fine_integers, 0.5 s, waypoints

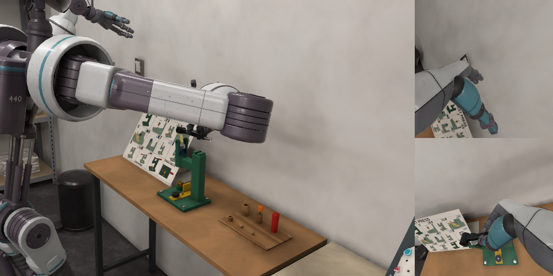R 557 -212 300, 11 75 -66, 83 -43 -35, 0, tips 21 44 152, 24 73 154, 9 56 79. L 755 337 645, 48 -84 -27, -71 -55 44, 119, tips 21 14 152, 30 -130 154, 6 -130 154. Base. Camera -735 -1159 837, 78 53 -33, 57 -82 5
55741,-21158,29987,-21147,-10731,-6284,0,2120,4441,15219,2410,7251,15409,864,5594,7855,75538,33669,64487,19161,-5710,10930,11900,2139,1353,15193,2992,-12959,15360,577,-13010,15448,0,0,0

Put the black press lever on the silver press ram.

55564,-21097,28665,-21020,-10739,-6190,0,2557,6630,14415,2765,5081,14564,863,5600,7856,75611,33664,64476,19167,-5710,10931,11900,2133,1349,15194,2993,-12955,15362,578,-13005,15449,-5,14,3
